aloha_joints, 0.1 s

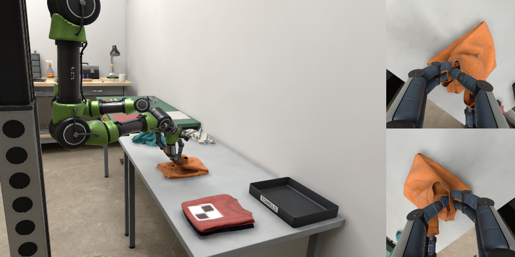R joints -17 -11 107 21 -43 149, 486 -66 898, 25 10 -96, -76 -60 -26, 0, tips 0 -8 143, 12 9 145, -12 9 145. L joints -17 -11 107 20 -44 150, 485 67 898, 25 -10 -96, 76 -60 26, 0, tips 0 6 143, 12 -7 145, -12 -7 145. Torso joints 733. Base. Camera 31 -1201 1372, 40 88 -27, 91 -40 5
[-0.297, -0.194, 1.862, 0.356, -0.761, 2.615, 0.00, 0.000, 0.006, 0.143, 0.012, -0.007, 0.145, -0.012, -0.007, 0.145, -0.294, -0.195, 1.861, 0.365, -0.759, 2.606, 0.00, 0.000, -0.008, 0.143, 0.012, 0.009, 0.145, -0.012, 0.009, 0.145, 0.733, 0.000, 0.000, 0.000]

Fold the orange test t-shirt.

[-0.317, -0.258, 1.834, 0.388, -0.618, 2.545, 0.00, 0.000, 0.000, 0.140, 0.012, -0.003, 0.143, -0.012, -0.002, 0.143, -0.313, -0.256, 1.833, 0.398, -0.623, 2.536, 0.00, 0.000, -0.001, 0.140, 0.012, 0.004, 0.142, -0.012, 0.003, 0.143, 0.733, 0.000, 0.000, 0.000]
